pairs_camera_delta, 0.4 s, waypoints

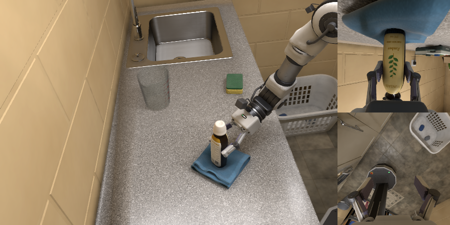R 637 -284 1215, 11 72 69, 69 -55 46, 96. L 152 98 895, -73 68 0, 51 55 -66, 51. Camera 803, -11 -72 -69

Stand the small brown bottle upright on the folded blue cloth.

R: position x=+0 y=+0 z=+0 rotation rx=+0.0 ry=+0.1 rz=-0.1 | L: position x=-1 y=-2 z=-1 rotation rx=+0.2 ry=+0.2 rz=-0.3 grip=-15
